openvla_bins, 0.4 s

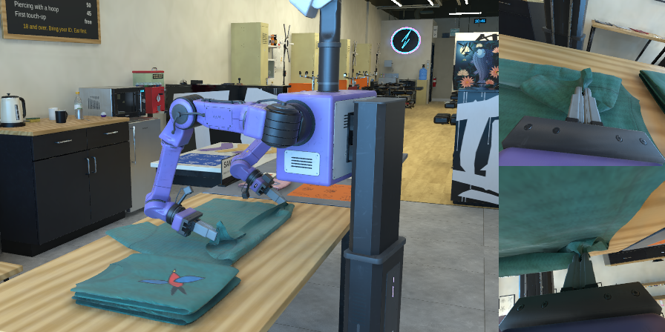R 123 133 2068, 75 62 -21, 39 -17 91, 3. L -106 206 1650, 87 40 -30, -39 17 -91, 4. Base. Camera 1346, 0 -98 -18

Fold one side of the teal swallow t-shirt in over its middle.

125 129 129 128 127 126 10 125 128 130 128 128 128 10 128 128 128
